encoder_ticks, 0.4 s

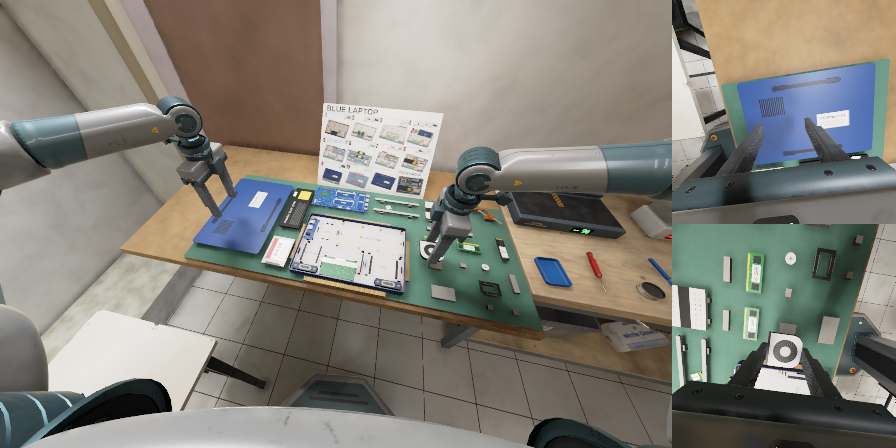R joints 100 48 -111 122 -92 75 -8, 504 -234 82, 0 0 -100, -99 14 0, 61. L joints 95 58 -98 100 -89 85 -56, 601 383 121, 0 1 -100, 99 -14 0, 76. Torso joints 725. Base. Camera 132 5 597, 65 5 -76, 8 -100 0
3184,2592,783,3439,1004,2896,1953,61,3128,2704,928,3189,1039,3018,1415,76,725,0,0,2048

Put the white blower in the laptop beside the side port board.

3180,2415,814,3349,1047,2894,2033,58,3128,2705,929,3190,1040,3018,1416,76,725,0,0,2048
